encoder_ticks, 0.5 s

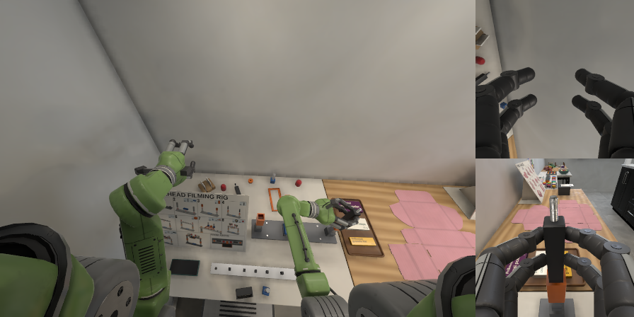R joints -7 -41 66 59 64 116 -33, 380 -408 1034, 2 -98 -22, -100 -2 1, 16, tips 18 -16 146, 18 16 145, -18 16 146, -18 -16 146. L joints 0 -47 61 131 148 103 -31, 455 196 1254, 87 0 -50, 50 3 87, 46, tips 19 31 146, 18 -31 146, -18 -30 146, -18 31 147. Torso joints 829. Base. Camera 108 5 1671, 64 4 -77, 7 -100 0
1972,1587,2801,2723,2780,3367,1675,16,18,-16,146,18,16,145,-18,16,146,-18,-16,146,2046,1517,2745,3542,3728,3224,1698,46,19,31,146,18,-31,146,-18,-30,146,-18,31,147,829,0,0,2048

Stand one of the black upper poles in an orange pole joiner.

1973,1606,2774,2705,2788,3357,1706,1,18,0,139,18,-8,135,-18,-8,135,-18,8,136,2046,1516,2746,3542,3728,3224,1698,45,19,30,146,18,-31,146,-18,-30,146,-18,31,147,829,0,0,2048
